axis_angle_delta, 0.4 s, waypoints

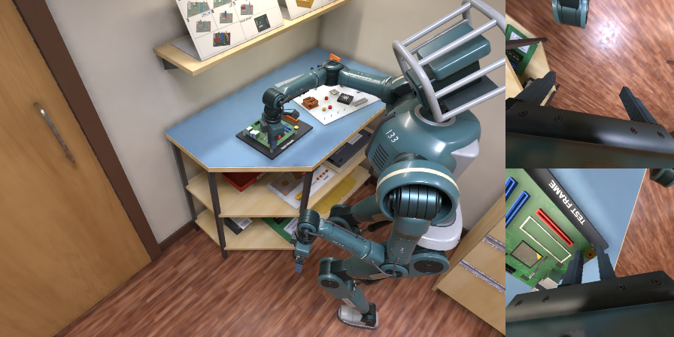R 497 -100 858, -1 0 -100, -61 79 0, 24. L 290 229 670, 0 0 -100, 0 100 0, 110. Base. Camera 274 792 1697, 22 -65 -73, -95 -31 -2

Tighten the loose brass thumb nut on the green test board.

right position: 0.0 0.0 0.0; rotation: -0.10 -0.04 -0.99 0.3; gripper: 0.9
left position: 0.0 0.0 0.0
base: 0.0 0.0 0.0
